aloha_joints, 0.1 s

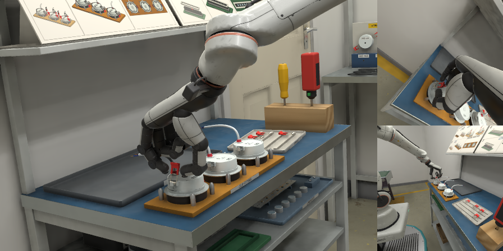R joints -49 -1 115 -56 50 48, 496 344 66, 7 -9 -99, 98 21 5, 14, tips 24 42 155, 25 92 157, 8 62 105, -14 57 94, -30 56 85. Torso joints 288. Base. Camera -223 966 372, 72 -66 -22, -69 -72 -9
[-0.852, -0.023, 2.009, -0.970, 0.867, 0.834, 0.10, 0.024, 0.042, 0.155, 0.025, 0.092, 0.157, 0.008, 0.062, 0.105, -0.014, 0.057, 0.094, -0.030, 0.056, 0.085, 0.288, 0.000, 0.000, 0.000]

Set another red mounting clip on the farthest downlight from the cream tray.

[-0.852, -0.027, 2.013, -0.973, 0.865, 0.842, 0.10, 0.024, 0.043, 0.155, 0.025, 0.092, 0.157, 0.009, 0.062, 0.105, -0.014, 0.057, 0.094, -0.030, 0.056, 0.084, 0.288, 0.000, 0.000, 0.000]
